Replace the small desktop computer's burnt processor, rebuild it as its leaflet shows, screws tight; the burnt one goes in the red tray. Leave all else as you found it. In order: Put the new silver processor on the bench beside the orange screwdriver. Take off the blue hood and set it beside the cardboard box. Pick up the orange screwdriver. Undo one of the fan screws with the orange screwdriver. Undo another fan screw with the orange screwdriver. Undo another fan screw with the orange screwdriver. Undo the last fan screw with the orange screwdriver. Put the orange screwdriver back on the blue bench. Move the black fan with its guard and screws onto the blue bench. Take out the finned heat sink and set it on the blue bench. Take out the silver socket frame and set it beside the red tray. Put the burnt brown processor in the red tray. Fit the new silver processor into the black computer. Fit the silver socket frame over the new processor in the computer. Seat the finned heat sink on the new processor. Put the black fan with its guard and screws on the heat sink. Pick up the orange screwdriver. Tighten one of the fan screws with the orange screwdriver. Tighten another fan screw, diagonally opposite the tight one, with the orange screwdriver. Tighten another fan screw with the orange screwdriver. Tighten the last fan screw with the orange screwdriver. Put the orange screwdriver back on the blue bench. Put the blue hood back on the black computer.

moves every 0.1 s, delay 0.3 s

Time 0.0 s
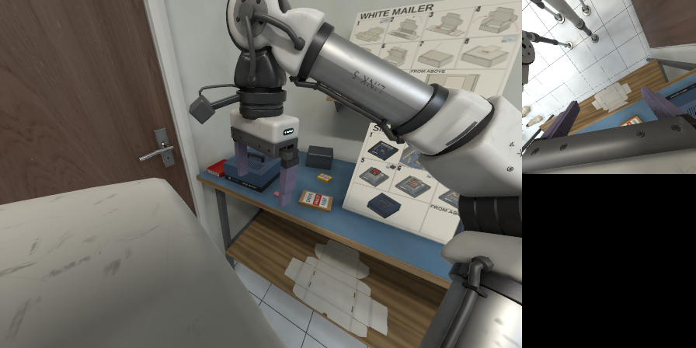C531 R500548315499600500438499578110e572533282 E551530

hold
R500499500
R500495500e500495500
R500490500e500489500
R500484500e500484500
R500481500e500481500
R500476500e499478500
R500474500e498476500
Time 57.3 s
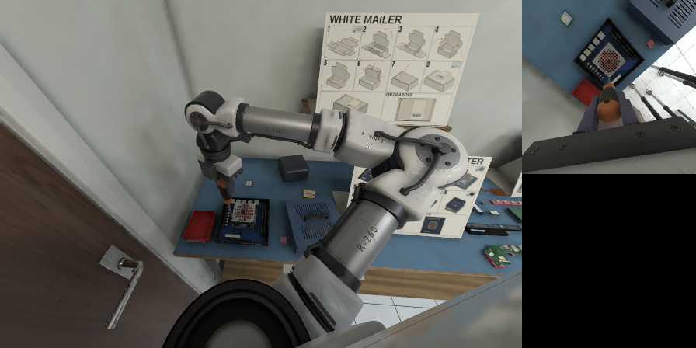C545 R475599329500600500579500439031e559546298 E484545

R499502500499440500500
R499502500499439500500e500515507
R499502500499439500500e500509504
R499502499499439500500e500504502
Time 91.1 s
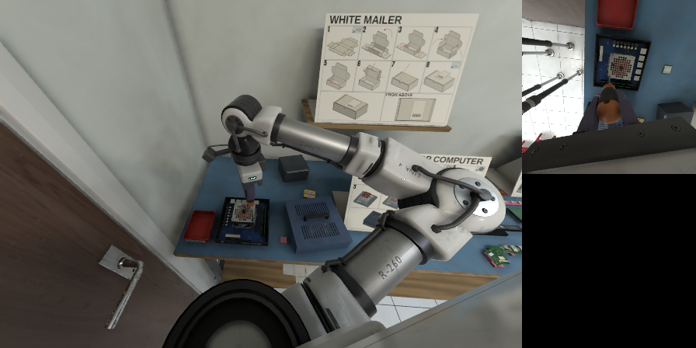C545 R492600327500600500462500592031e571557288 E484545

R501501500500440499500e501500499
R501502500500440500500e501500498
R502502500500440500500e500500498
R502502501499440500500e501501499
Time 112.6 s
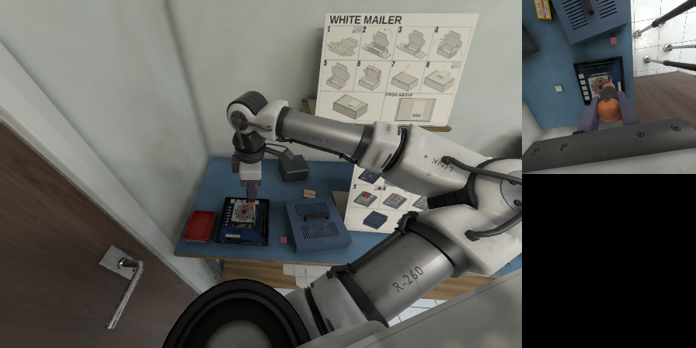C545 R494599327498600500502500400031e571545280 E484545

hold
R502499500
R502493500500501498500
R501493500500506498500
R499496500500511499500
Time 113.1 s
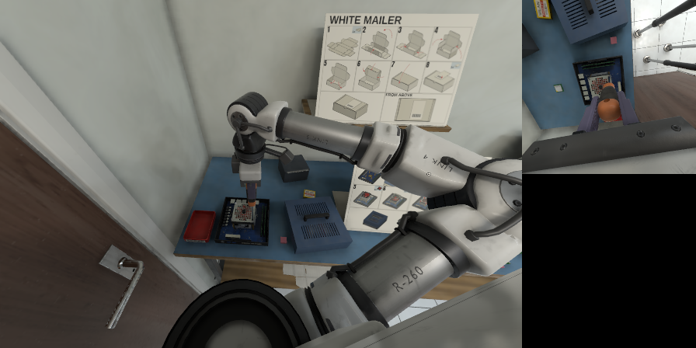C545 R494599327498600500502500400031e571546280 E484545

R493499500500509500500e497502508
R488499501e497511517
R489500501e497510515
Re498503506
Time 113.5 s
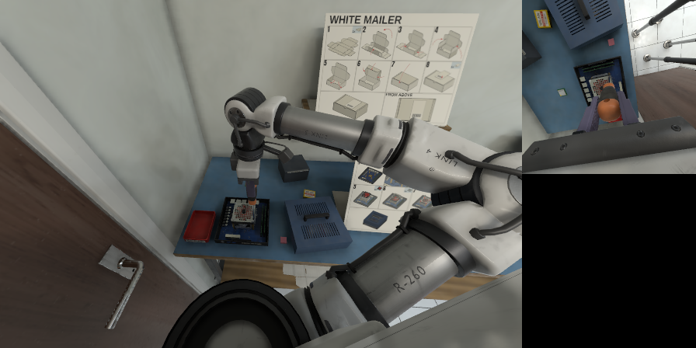C545 R494597327500600500492500400031e570543279 E484545

hold
hold
hold
hold
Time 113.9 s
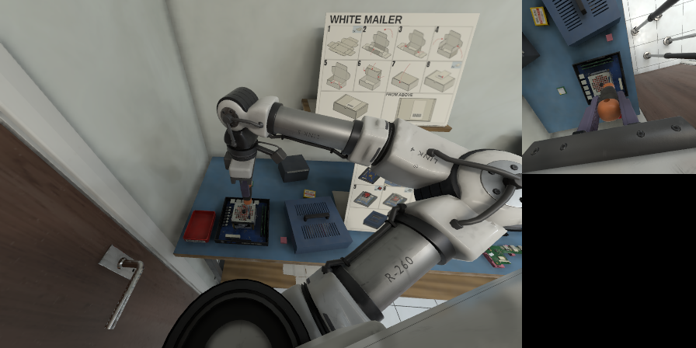C545 R490597327500600500491500400031e569546284 E484545

R500501500
R499503501
R499504501
R499505501
R499505501
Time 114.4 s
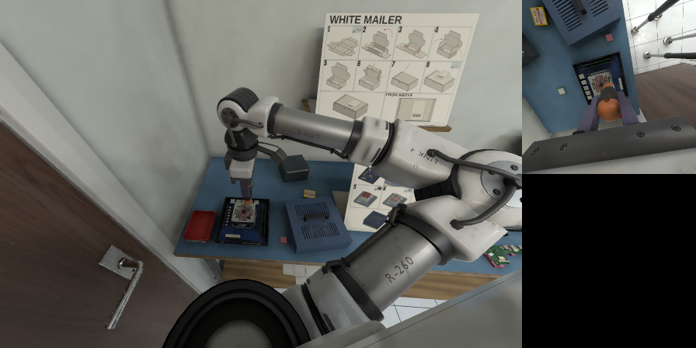C545 R490597328500600500491500400031e569546284 E484545

R498505501
R498504501
R498504501
R500500500
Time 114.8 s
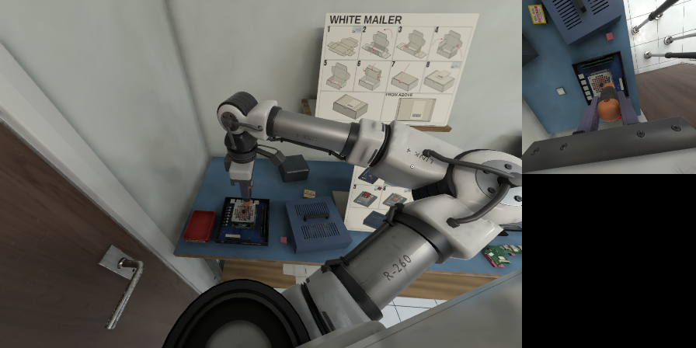C545 R490599328500600500491500400031e569546285 E484545

hold
hold
hold
hold
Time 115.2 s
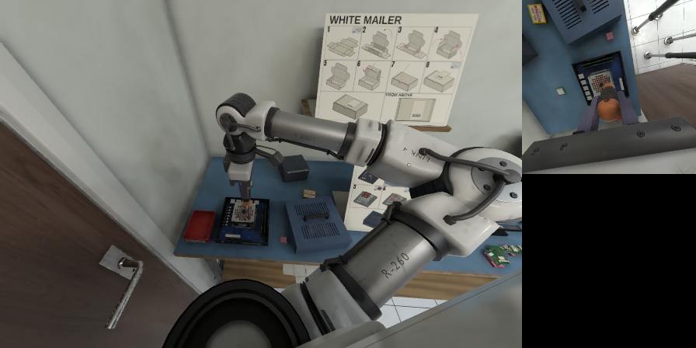C545 R490600328500600500491500400031e568546285 E484545

hold
R500494500
R501490499
R505491498
R508495498
R508499498500499500500
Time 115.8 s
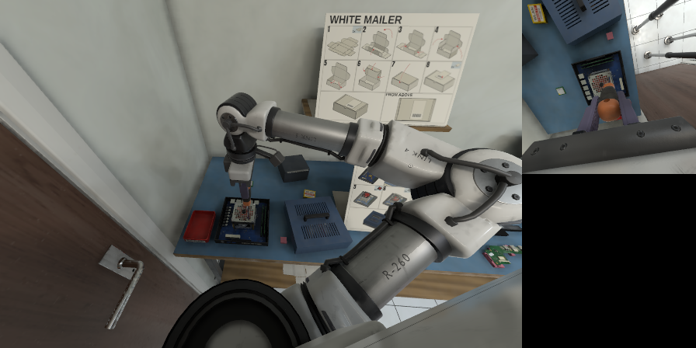C545 R490599328500600500491500400031e568546285 E484545

R506501498
R503501499500499500500
hold
hold
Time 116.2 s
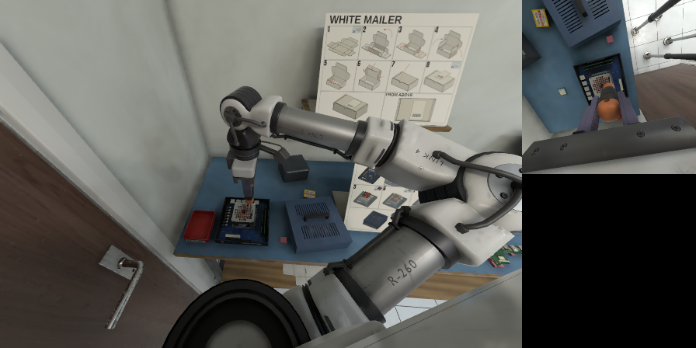C545 R492597327500600500492500400031e569546282 E484545

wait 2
R500501500
R500502501
R500503501
R500503500
R500503500
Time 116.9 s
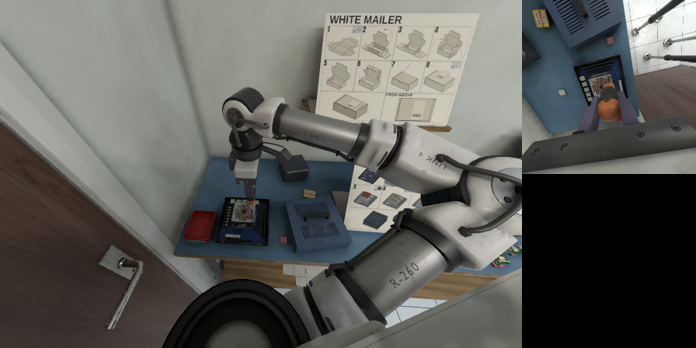C545 R493597327500600500492500400031e570546282 E484545

R500503500
hold
hold
hold
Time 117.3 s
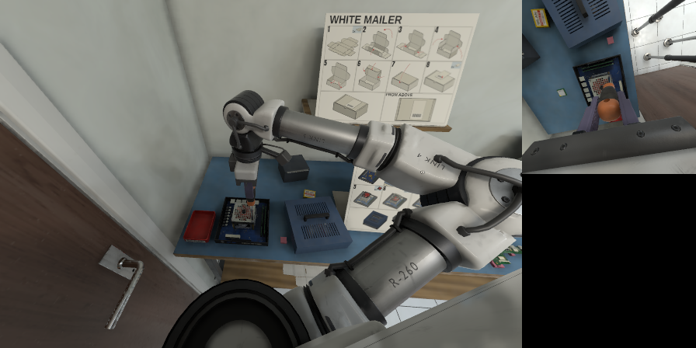C545 R493598327500600500492500400031e570547282 E484545

R500501500500475500500
R500502500500451500500
R500502501500440500500
R500502501499439500500e501516508
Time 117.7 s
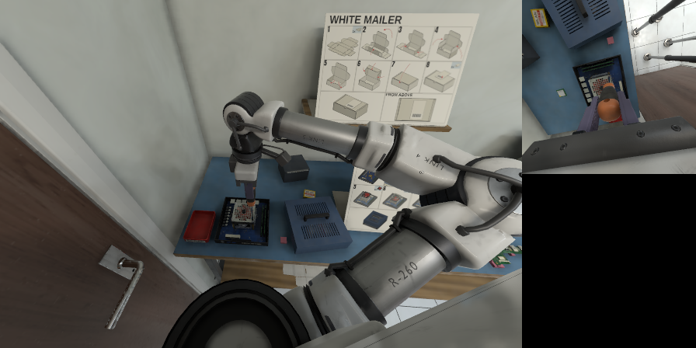C545 R493599327500600500495500400031e570547282 E484545

R499502501499438500500e500507504
R499501500499438500500e500505503
R499501500499439500500e500500501
R499501500499439500500e500503502
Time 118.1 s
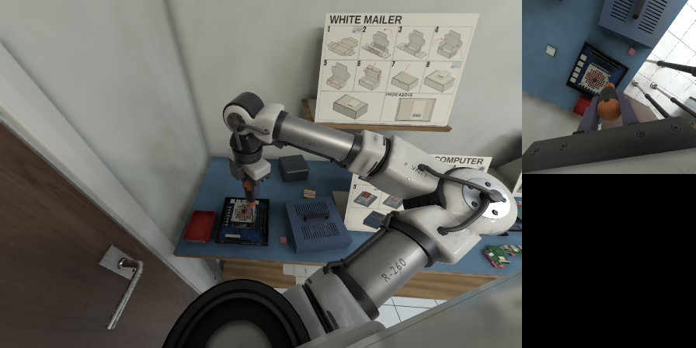C545 R493599328500600500573500431031e571555286 E484545

R499501499499439500500e500500500
R499501499499439500500e500502501
R499501499498439500500e500501501
R499501499498442500500e499502502
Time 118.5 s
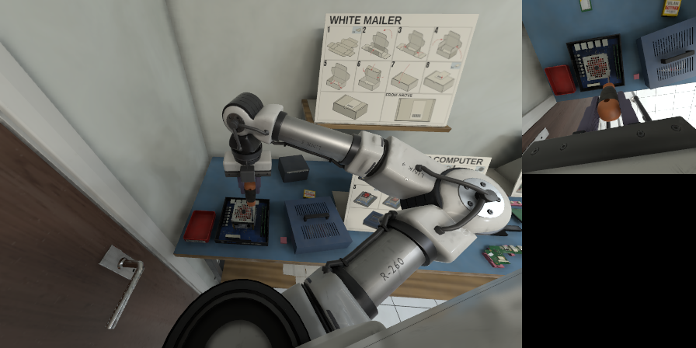C545 R492599328500600501599500513031e571556287 E484545

R500501499499463500500
R500501499499486500500
hold
hold
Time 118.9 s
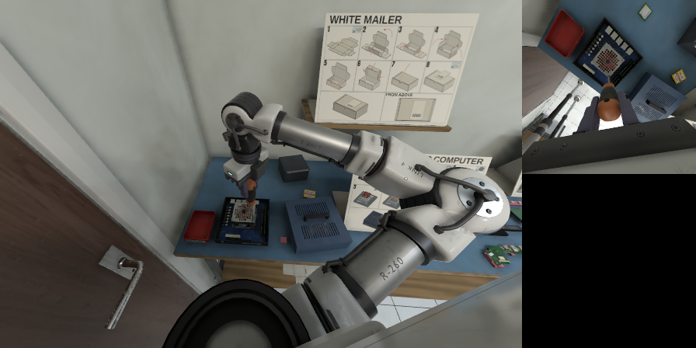C545 R492599328500600501558499582031e571556287 E484545

R500501499499477500500e499498500
R500502500499454500500e498501502
R499502499499444500500e498497500
R499502499499443499500e499499501
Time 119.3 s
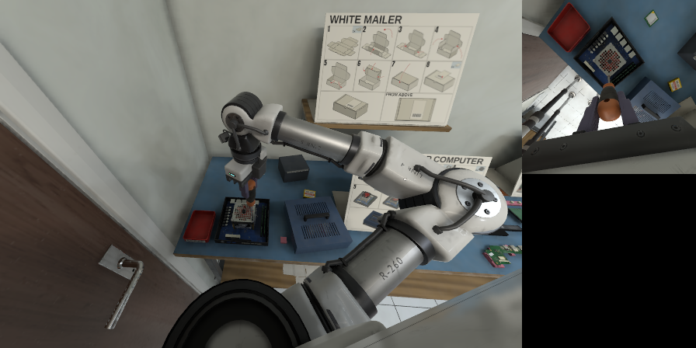C545 R492599328500600501551499586031e571557287 E484545

R500502499499442499500e500499500
R501502499499442500500e500504501
R501502499499443500500e501502499
R501502499499443500500e500500499
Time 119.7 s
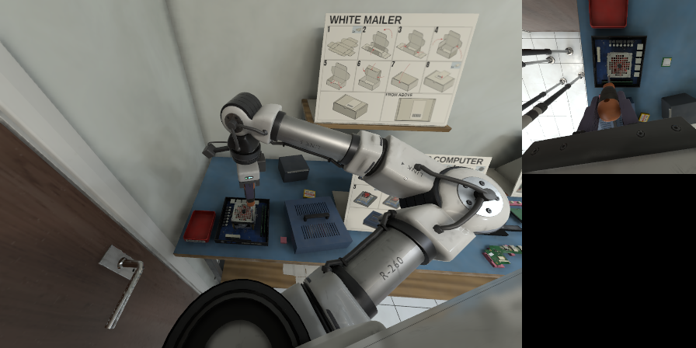C545 R492599327500600501473499596031e571556287 E484545

R501502499499443499500e500500500
R501502499499442499500e500498499
R501502500499442499500e501499499
R502502500499443500500e501500498
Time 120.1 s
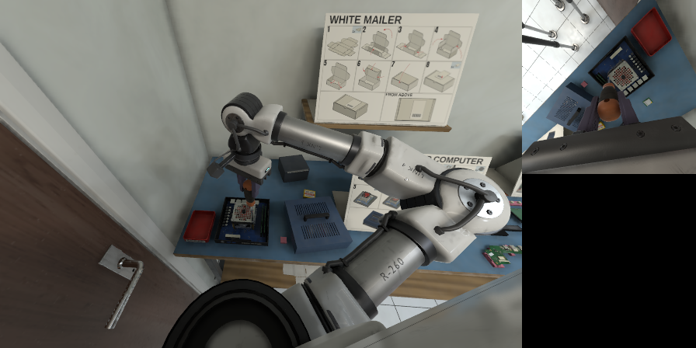C545 R492599327499600500411499545031e571556287 E484545

R502502500499443500500
R501502500499446500500e500518508
R501502500499465499500
hold
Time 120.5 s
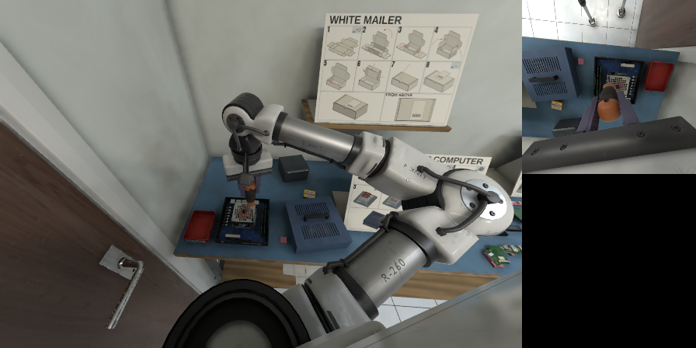C545 R492599327499600500406500465031e571556287 E484545

R500502500500498500500
hold
R500501500
R500498500
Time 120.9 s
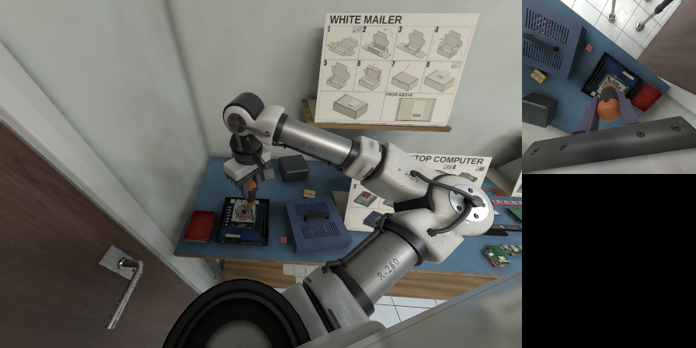C545 R493599327500600500428500430031e572561289 E484545

R500495500500504500500
R499494500500524500500
R499497500500546500500
R499499500500558500500e497470487
R498500500500560500500
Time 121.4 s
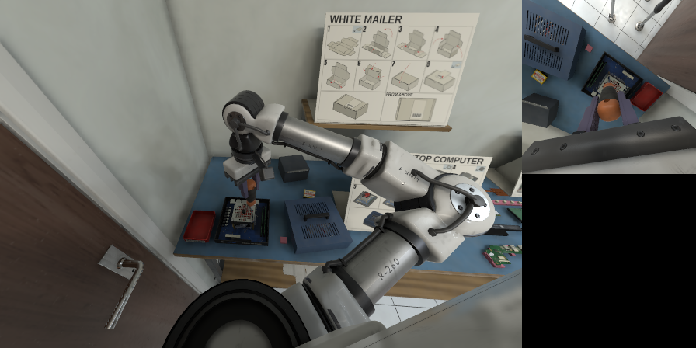C545 R493598327500600500425500434031e571560288 E484545

R498500501501560500500e496476490
R499499501501560500500e498487494
R499500501501560501500e499499500
R499500501501560501500e501504502
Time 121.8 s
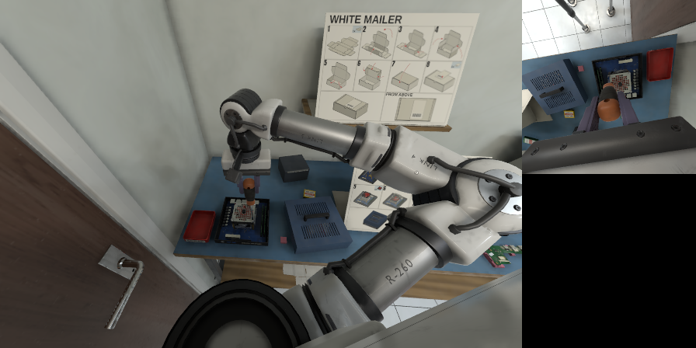C545 R492597327500600500400500510031e570549284 E484545

R500500501501560500500e499499501
R500500502500560500500e499499501
R500500502500559500500e499501502
R500499502501559500500e500499500
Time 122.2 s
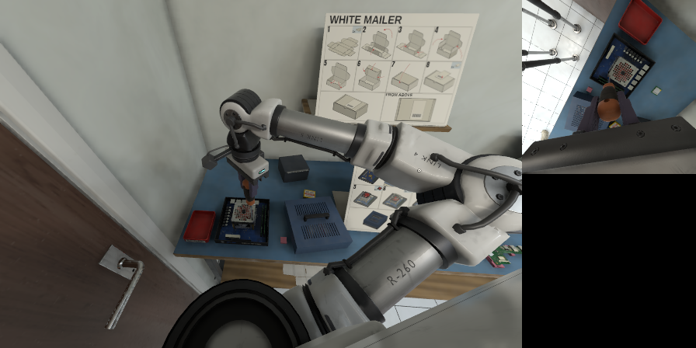C545 R492598327500600500443500582031e570547283 E484545

R501499501501560500500e500499499
R501500500501560500500e500498498
R501500501501560500500e500500499
R502500501501560500500e501504501
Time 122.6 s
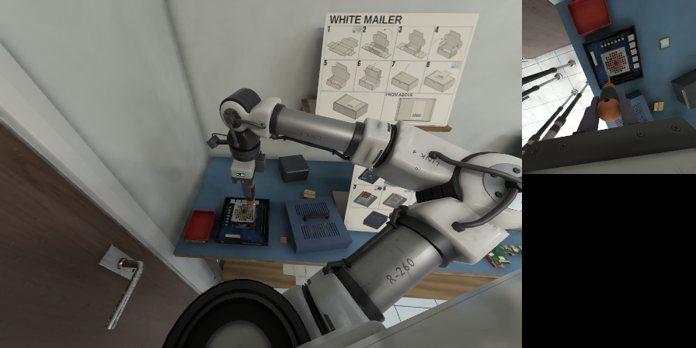C545 R492597328500600500525500597031e569546283 E484545

R502499500500560500500e501500499
R501500500500560500500e500498499
R501500500501560500500e501502500
R501500499501560500500e501498497
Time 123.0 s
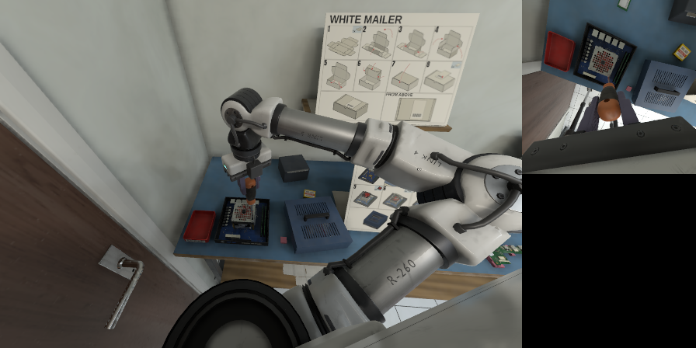C545 R492597328500600500590500544031e570546283 E484545

R501499499500560500500e501498497
R501500499500556500500e500500499
R500504499500536500500
R500507500500510500500e502505502
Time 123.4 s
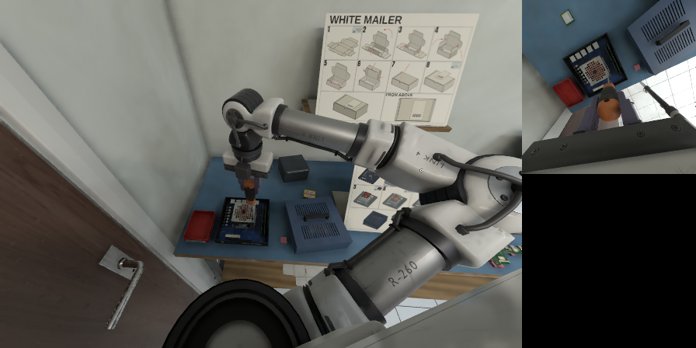C545 R493598328500600500591500460031e570546282 E484545

R500505500500479500500e503516508
R500502501500454500500
R499502501499442500500
R499502501499439500500e501515508
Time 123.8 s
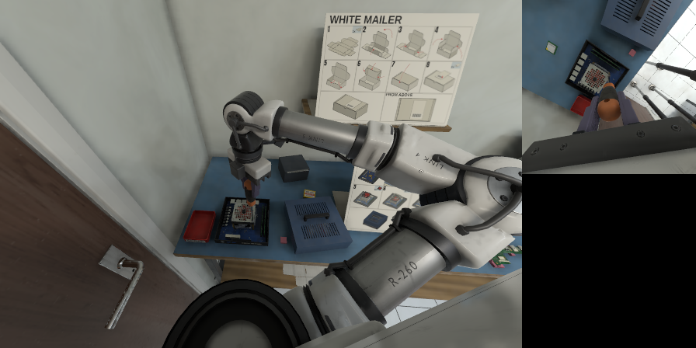C545 R493599328500600500570500429031e570547282 E484545

R499502500500439500500e500508504
R499502500499439500500e500502501
R498502500499439500500e499499501
R499502500499439500500e500501501
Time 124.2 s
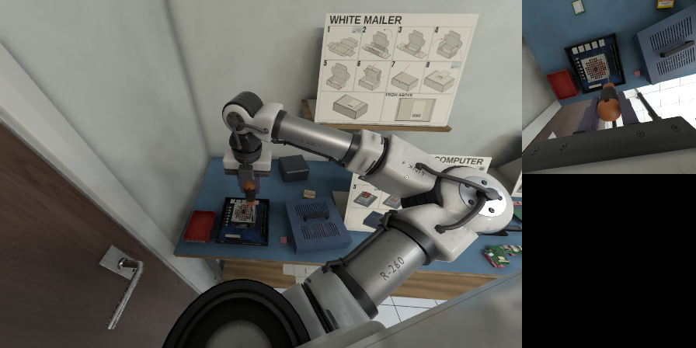C545 R493599328500600500600500502031e571555287 E484545

R499502499499439500500e500500500
R499502499499439500500e500504502
R499502499499439500500e500498499
R499502498499439500500e500500500
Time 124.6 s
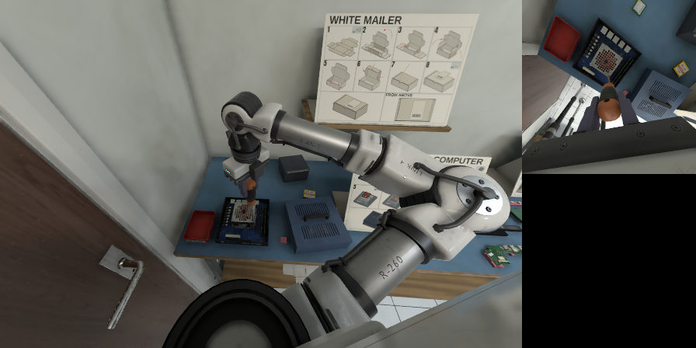C545 R492599328500600500563500577031e571556288 E484545

R500502498499439500500e501501499
R500502498499439500500e501501499
R501501499499439500500e501504500
R501501498499439500500e500500499
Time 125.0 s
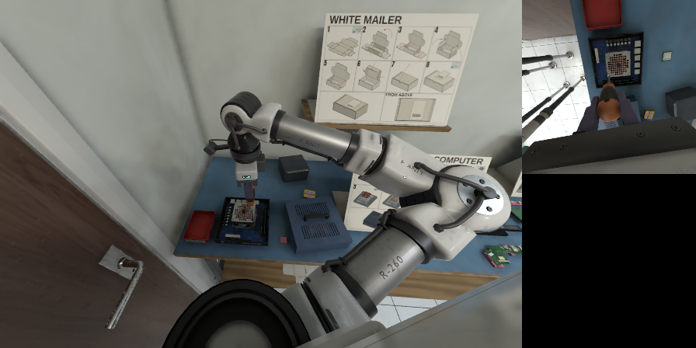C545 R492599328500600500482500598031e571555288 E484545

R501501499499439500500e501502500
R501502499499440500500e501500499
R501502499499440499500e500500500
R501502499499440499500e501502500
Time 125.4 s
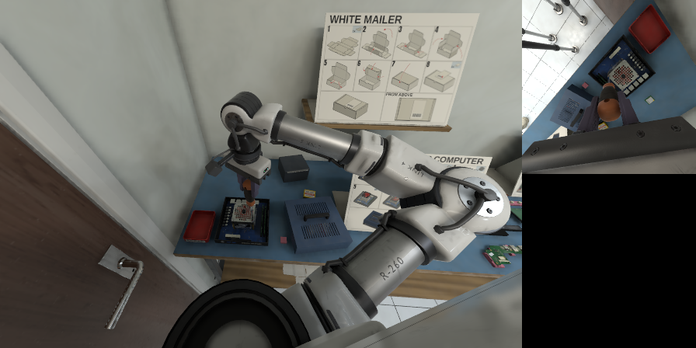C545 R492599327500600500413500550031e571556287 E484545

R502501500499440500500
R502501500499444500500e501523509
R501502501499464500500
R500502500500485500500
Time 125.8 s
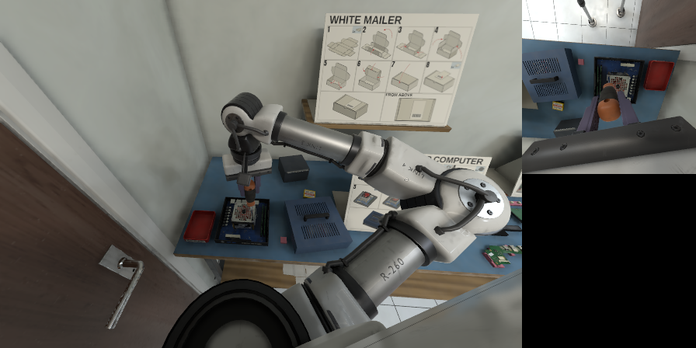C545 R492599327500600500406500466031e571556287 E484545

hold
R500502500500500500500
R500501500
R500498500
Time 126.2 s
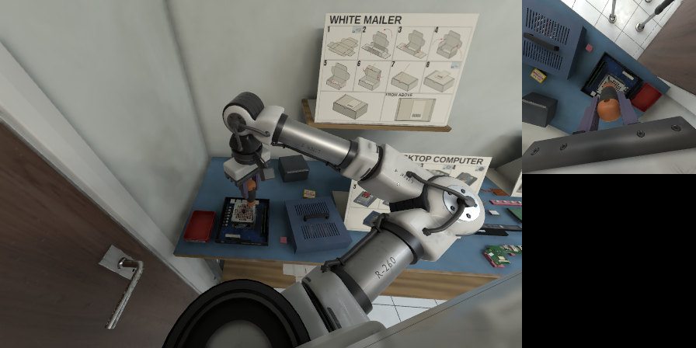C545 R493599327500600500429500429031e571563290 E484545

R500495500500505500500
R500495500500525500500
R499497500500546500500e499473489
R499499500500557500500
R499499500501560500500
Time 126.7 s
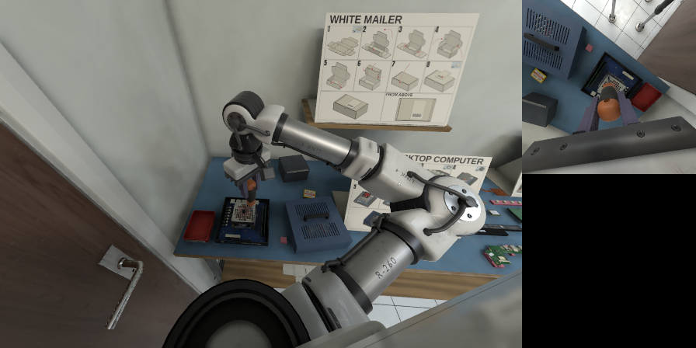C545 R493598327500600500427500431031e571562289 E484545

R498500500501560500500
R498500501501560500500e497483493
R499499501500560501500e499494497
R500499501500560501500e499498499
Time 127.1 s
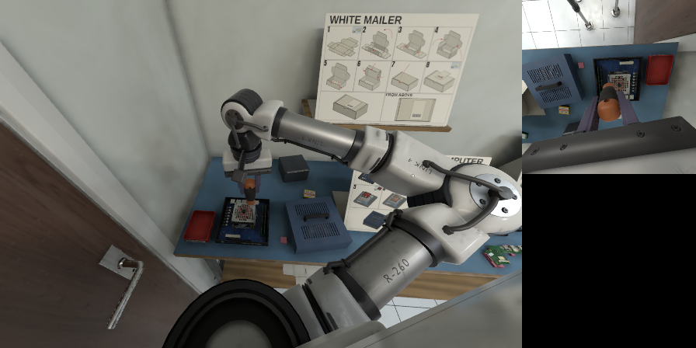C545 R492598327500600500400500499031e570551285 E484545

R500500501501560500500e500502501
R500500501501560500500e500505503
R500500502501559500500e500499500
R501500502501560500500e499498500
